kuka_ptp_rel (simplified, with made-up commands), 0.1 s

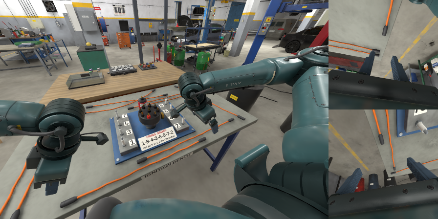R joints 120 60 -118 131 -92 107 -24, 337 -330 162, 0 -50 -86, 100 1 0, 110. L joints 118 27 -114 123 -75 99 -2, 332 176 159, 0 50 -86, -100 1 1, 40. Torso joints 342. Base. Head -25 38. Camera 107 -37 483, 71 -34 -62, -43 -90 0

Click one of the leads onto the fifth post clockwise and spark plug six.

R: PTP_REL {A1 -0.26, A2 -0.02, A3 -0.06, A4 0.03, A5 -0.23, A6 -0.14, A7 0.12}
L: PTP_REL {A1 -0.22, A2 -0.02, A3 -0.10, A4 0.05, A5 -0.24, A6 -0.11, A7 0.12}
